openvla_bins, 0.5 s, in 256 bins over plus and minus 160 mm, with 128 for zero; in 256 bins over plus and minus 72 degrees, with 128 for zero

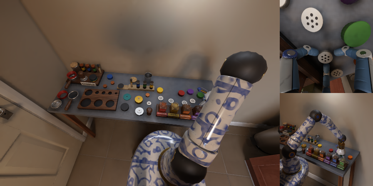R 458 88 798, 0 58 82, 93 -30 21, 44, tips 0 -30 132, 26 15 132, -26 15 132. Base. Camera 1519, 0 -58 -81

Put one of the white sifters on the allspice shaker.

128 128 128 128 128 128 61 128 130 127 125 126 127 132 125 127 128 128 128
